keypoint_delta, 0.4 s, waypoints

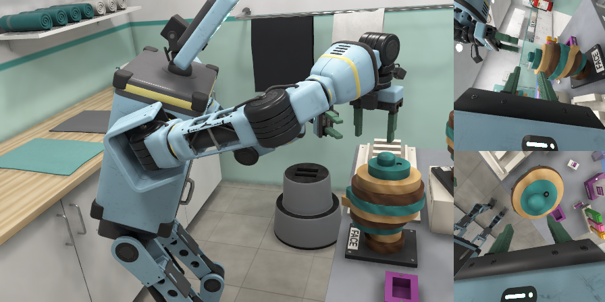R 318 434 971, 0 100 0, 75 0 -67, 70. L 275 493 1164, 25 1 -97, -1 100 1, 37. Base. Camera 765, -4 42 91, 99 10 0

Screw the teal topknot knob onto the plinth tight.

R483487499500501500501501501 L500498500501499500500499500
